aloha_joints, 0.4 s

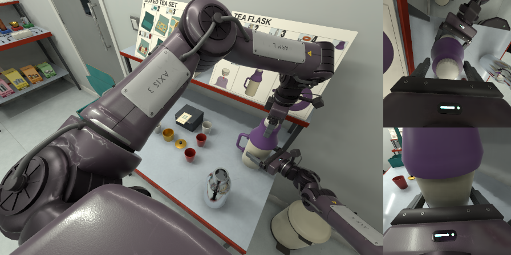R joints 61 10 -114 42 25 36 80, 621 110 92, 24 95 -20, 97 -24 0, 99. L joints 112 6 -131 59 -66 38 -116, 621 105 242, 0 0 -100, -98 -17 0, 84. Torso joints 851. Base. Head 41 48. Camera 117 52 700, 50 44 -75, 66 -75 0
[1.950, 0.098, -2.286, 1.036, -1.156, 0.656, -2.025, 0.76, 1.065, 0.166, -1.982, 0.741, 0.431, 0.626, 1.398, 0.90, 0.851, 0.000, 0.000, 0.000, 0.717, 0.837]

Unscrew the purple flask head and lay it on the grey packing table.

[1.948, 0.091, -2.290, 1.025, -1.157, 0.663, -2.027, 0.76, 1.064, 0.164, -1.984, 0.737, 0.427, 0.626, 1.398, 0.81, 0.850, 0.000, 0.000, 0.000, 0.716, 0.837]
